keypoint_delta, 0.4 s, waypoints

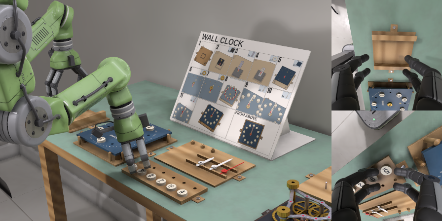R -101 580 1153, 19 98 2, -14 0 99, 29, tips 18 -23 131, 18 22 131, -18 21 130, -18 -22 130. L -340 494 1521, 0 100 0, 76 0 65, 80, tips 18 48 147, 18 -48 147, -18 -48 146, -18 48 146. Base. Camera 588, -2 35 94, 100 6 0

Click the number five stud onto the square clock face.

R500500500498500513502500487t500507500i500492500m500492500r500508500 L500500500503500503496500497t500500500i500500500m500500500r500500500 B500500500
